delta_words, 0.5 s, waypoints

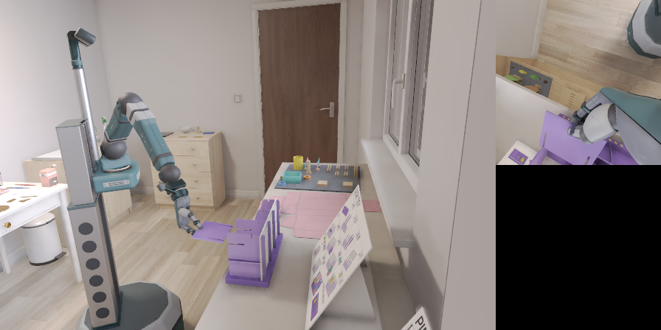R -193 521 1058, 73 24 -63, -27 96 5, 0, tips 16 39 124, 22 53 125, 5 52 126. Base. Camera 669, -1 28 96, 100 5 0

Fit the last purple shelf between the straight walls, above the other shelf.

R right 11 down 5 near 7 tipaway 0t501518493i499490496m500493497 B500500500
